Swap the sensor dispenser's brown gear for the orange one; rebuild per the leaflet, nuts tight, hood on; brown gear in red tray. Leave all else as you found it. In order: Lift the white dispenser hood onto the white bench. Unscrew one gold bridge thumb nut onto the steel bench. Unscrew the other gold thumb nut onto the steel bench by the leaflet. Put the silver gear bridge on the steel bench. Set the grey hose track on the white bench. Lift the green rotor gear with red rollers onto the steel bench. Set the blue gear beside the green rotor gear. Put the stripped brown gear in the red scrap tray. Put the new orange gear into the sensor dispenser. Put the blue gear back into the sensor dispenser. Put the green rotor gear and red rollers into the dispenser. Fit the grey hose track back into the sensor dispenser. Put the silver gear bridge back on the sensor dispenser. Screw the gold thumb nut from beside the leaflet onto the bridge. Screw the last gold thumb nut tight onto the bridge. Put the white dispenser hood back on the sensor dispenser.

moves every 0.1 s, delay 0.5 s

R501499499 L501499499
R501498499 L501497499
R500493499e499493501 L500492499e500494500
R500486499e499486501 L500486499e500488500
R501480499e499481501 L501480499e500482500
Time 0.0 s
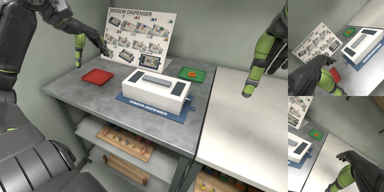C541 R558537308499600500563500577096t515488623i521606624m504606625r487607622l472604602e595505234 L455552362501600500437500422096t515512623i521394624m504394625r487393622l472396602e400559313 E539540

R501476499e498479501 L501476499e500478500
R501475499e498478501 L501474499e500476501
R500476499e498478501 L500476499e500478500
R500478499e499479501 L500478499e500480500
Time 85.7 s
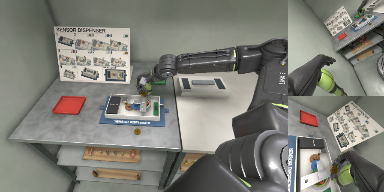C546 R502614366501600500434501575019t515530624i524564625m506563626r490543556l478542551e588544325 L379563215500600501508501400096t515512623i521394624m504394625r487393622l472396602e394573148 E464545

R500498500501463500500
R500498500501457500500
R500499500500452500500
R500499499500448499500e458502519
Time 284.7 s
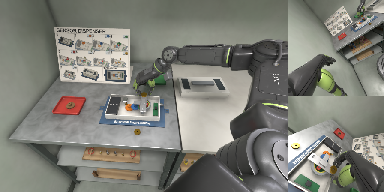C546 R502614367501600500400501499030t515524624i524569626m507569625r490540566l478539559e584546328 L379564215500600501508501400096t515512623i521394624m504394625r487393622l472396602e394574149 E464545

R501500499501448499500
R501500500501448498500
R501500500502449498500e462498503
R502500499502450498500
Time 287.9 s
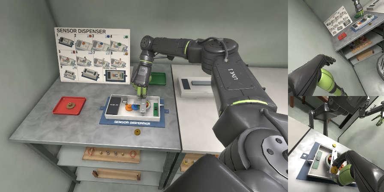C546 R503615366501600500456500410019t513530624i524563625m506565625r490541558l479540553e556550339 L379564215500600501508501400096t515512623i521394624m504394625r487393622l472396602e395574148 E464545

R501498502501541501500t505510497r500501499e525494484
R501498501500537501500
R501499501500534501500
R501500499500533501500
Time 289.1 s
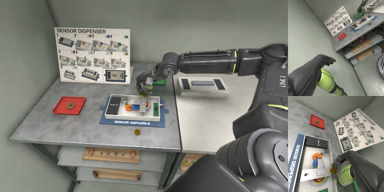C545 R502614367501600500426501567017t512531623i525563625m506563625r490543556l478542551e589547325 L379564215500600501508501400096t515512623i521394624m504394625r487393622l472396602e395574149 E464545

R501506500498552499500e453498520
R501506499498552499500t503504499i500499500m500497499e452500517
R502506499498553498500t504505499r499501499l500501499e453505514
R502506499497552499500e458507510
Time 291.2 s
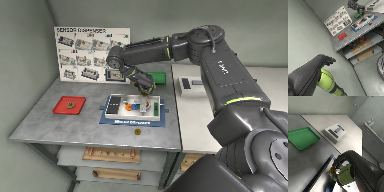C546 R502612367500600500600500509013t515534623i523561624m506563624r490542559l479540553e544541340 L379563215500600501508501400096t515512623i521394624m504394625r487393622l472396602e395573148 E464545

R499492488500475500500r500499501
R499496484500466500500l500500501
R499498483500463500500r500499501e519492497
R499498482500462500500e520491496
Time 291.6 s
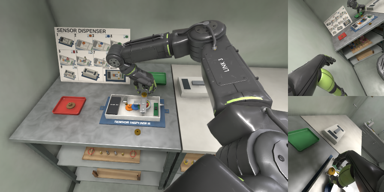C546 R502609366500600500600500509031t515524624i523570625m506569625r490541564l479539558e543539340 L379564215500600501508500400096t515512623i521394624m504394625r487393622l472396602e395573148 E464545

R499498482500461500500e525498496
R499499482501461500500
R498499482501462500500
R498499482500462500500
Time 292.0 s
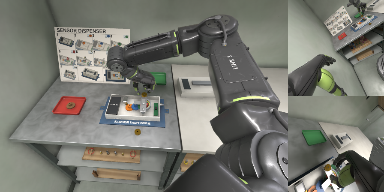C546 R501606361500600500588500547031t515524624i523570625m506569625r490540566l479539559e549535339 L379564215500600501508501400096t515512623i521394624m504394625r487393622l472396602e395574148 E464545

R499498483500462500500
R499498483500461500500e536504488
R499499482500461500500e535505486
R498499482500462500500e536510485
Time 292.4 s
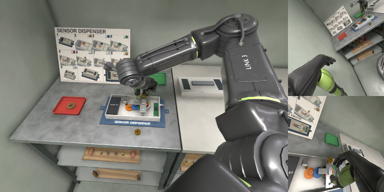C546 R500606353500600500547500588031t515524624i523570625m506569625r490540566l479539560e559534337 L379564215500600501508501400096t515512623i521394624m504394625r487393622l472396602e395574148 E464545

R498498483500462500500
R498498483500461501500
R498498483500461501500
R499499483500462500500
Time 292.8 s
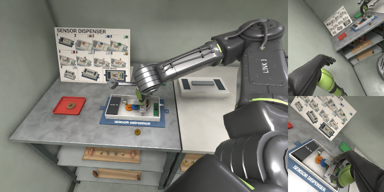C546 R499606346501600500491500600031t515524624i523570625m506569625r490540566l479539560e572536333 L379564215500600501508501400096t515512623i521394624m504394625r487393622l472396602e395574148 E464545

R498499484500462500500
R498499484500462500500
R498499484500462500500
R497504484500462500500
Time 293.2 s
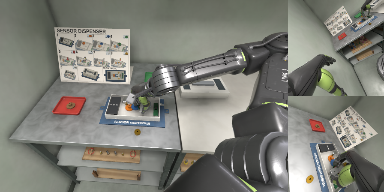C546 R498605338501600500437500578031t515524624i523570625m506569625r490540566l479539560e586540326 L379564215500600501508501400096t515512623i521394624m504394625r487393622l472396602e395574149 E464545

R497513485500463500500
R498529489500473500500
R499542494499484501500e489511510
R500538497
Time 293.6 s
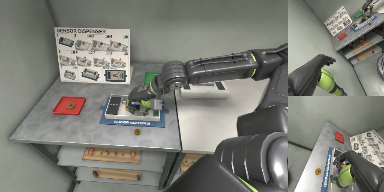C546 R497605330501600501405501531031t515524624i523570625m506569625r490540566l479539560e594544321 L379564215500600501508501400096t515512623i521394624m504394625r487393622l472396602e395574149 E464545

R501525500500498500500
R501511500
hold
R500500500
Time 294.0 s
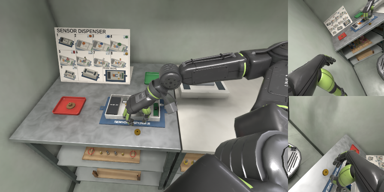C545 R495611325501600501401501488031t515524624i523570625m506569625r490540566l479539560e591544323 L379564215500600501508501400096t515512623i521394624m504394625r487393622l472396602e395574149 E464545

hold
hold
hold
hold
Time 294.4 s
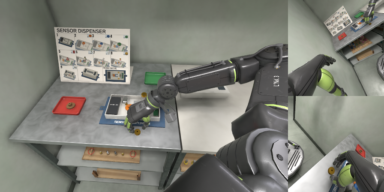C546 R495623324501600500402501481031t515524624i523570625m506569625r490540566l479539560e588548326 L379564215500600501508501400096t515512623i521394624m504394625r487393622l472396602e395574148 E464545

hold
hold
R500499501
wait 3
R499506500
R498512500
R499513501
R500510501
R501505500500500501500
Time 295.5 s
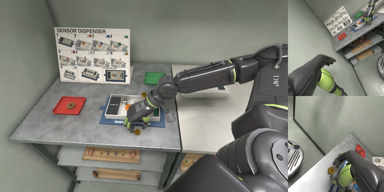C546 R495623324500600500402501481031t515524624i523570625m506569625r490540566l479539560e588548326 L379564215500600501508501400096t515512623i521394624m504394625r487393622l472396602e395574149 E464545

hold
R501500500
R500500500
Rt500504500i500495500m500495500
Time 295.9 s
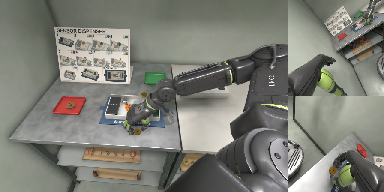C546 R495627324501600500402501481031t515524624i523570625m506569625r490540566l479539560e586549327 L379564215500600501508501400096t515512623i521394624m504394625r487393622l472396602e395574149 E464545

hold
Rt500504500i500495500m500495500
Rt500504500i500494500m500495500
Ri500494500m500494500
Rt500501500i500499500m500499500
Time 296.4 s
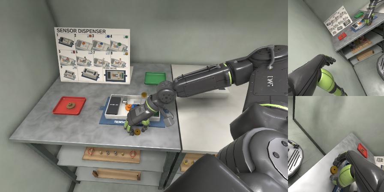C546 R495629324500600500402500481031t515524624i523570625m506569625r490540566l479539560e586549327 L379564215500600501508501400096t515512623i521394624m504394625r487393622l472396602e395574149 E464545

Rt501506499i500498499m500498499r500500498l500500499
Rt501508498m500498498r500500497l501500497
R501499500t501510498i499495499m500496498r500500497
R500496500t501509498r500500497l501501497
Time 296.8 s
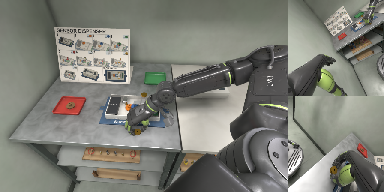C546 R495629324500600500402500481021t515528624i524565626m506564626r490540566l479539560e586549327 L379564215500600501508501400096t515512623i521394624m504394625r487393622l472396602e395574149 E464545

R500490500r500500497
R500477500t501508498i499495498r500500497l500500498
R501466500500499500500r500500497l500500498
R501459503500493499500
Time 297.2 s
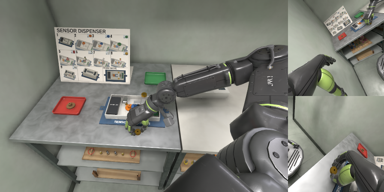C546 R495629324500600500402500481020t515528624i524564626m506562626r490540565l479539558e586549327 L379564215500600501508501400096t515512623i521394624m504394625r487393622l472396602e395574149 E464545

R502458505500485499500
R502470508500475500500r500501499l500501499
R502485510500467500500
R502495511500464500500
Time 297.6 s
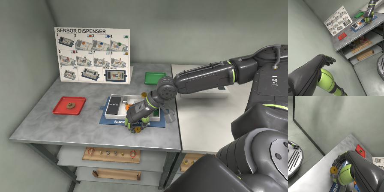C546 R495622324500600500402500481019t515529624i524563626m506562625r490540560l479540555e587548326 L379564215500600501508501400096t515512623i521394624m504394625r487393622l472396602e395574148 E464545

R502499511500464500500r500501499l500501499e473496516
R502501511500464499500e468495517
R502501511501463499500e466496516
R503501510501463500500
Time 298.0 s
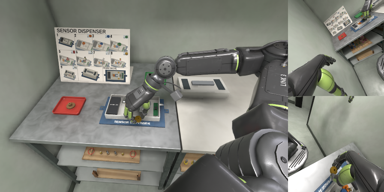C545 R496607327500600501411500454019t515529624i524563625m506562625r490540559l478540553e588545326 L379564215500600501508501400096t515512623i521394624m504394625r487393622l472396602e394574149 E464545

R503501510501464500500
R503501511501464500500
R503501511501464499500e467498509
R503501510501463499500e468495507
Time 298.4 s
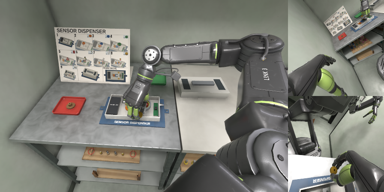C546 R497607331500600500442500418019t515529624i524563625m506562625r490541558l478542552e577544332 L379564215500600501508501400096t515512623i521394624m504394625r487393622l472396602e395574148 E464545

R503500510501464500500e472496505
R504500510501464500500e477497503
R504500510501463499500
R504500511501463499500
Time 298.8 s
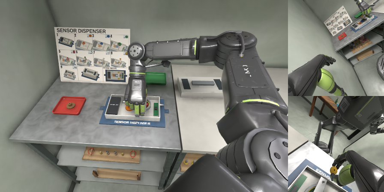C546 R498607336499600500494500400019t515529624i524563625m506562625r490541558l478542552e563544337 L379564215500600501508501400096t515512623i521394624m504394625r487393622l472396602e395574148 E464545

R503501510501465500500
R503504508500472500500e491497500
R503506505500480500500
R502504503501490500500
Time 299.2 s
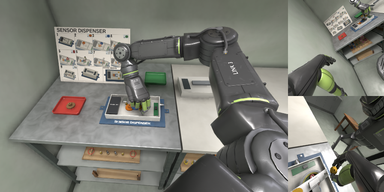C546 R499608341499600500553500415019t515529624i524563625m506562625r490541558l478542552e552542340 L379564215500600501508501400096t515512623i521394624m504394625r487393622l472396602e395573148 E464545

hold
R501500500500500500500
R501500499500500500500
hold
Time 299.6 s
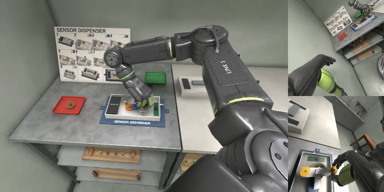C546 R500608344500600499584500445019t515529624i524563625m506562625r490541558l478542552e546541340 L379564215500600501508501400096t515512623i521394624m504394625r487393622l472396602e395573148 E464545

hold
R501499500
hold
hold
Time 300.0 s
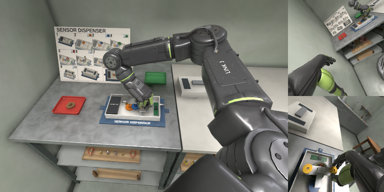C546 R501610345500600500588500453019t515529624i524563625m506562625r490541558l478542552e545541340 L379563215500600501508501400096t515512623i521394624m504394625r487393622l472396602e395573148 E464545

R502499500
hold
hold
hold
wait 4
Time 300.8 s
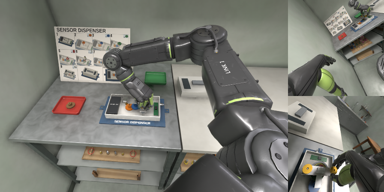C546 R501610345500600500588500453019t515529624i524563625m506562625r490541558l478542552e545541340 L379563215500600501508501400096t515512623i521394624m504394625r487393622l472396602e395573148 E464545

hold
R501499499
hold
R501501499
R501503499
R501504499
R501504500
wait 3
R501501500
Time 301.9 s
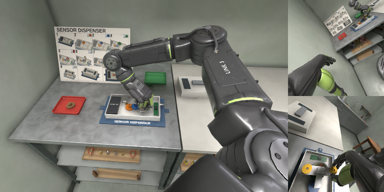C546 R501610345500600500588500453019t515529624i524563625m506562625r490541558l478542552e545542340 L379563215500600501508501400096t515512623i521394624m504394625r487393622l472396602e395573148 E464545

R501502500t500508498m500496499r500501499
R502502500
hold
hold
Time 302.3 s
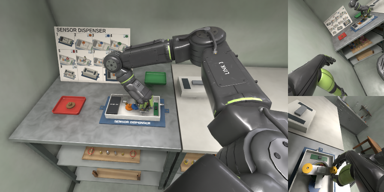C546 R501612345500600500588500453019t515529624i524563625m506562625r490541558l478542552e545542340 L379563215500600501508501400096t515512623i521394624m504394625r487393622l472396602e395573148 E464545

hold
R501499500t501512497i500494499m500495498
R500499500500503500500t501513497
R500499501500521500500m500494498l500500499
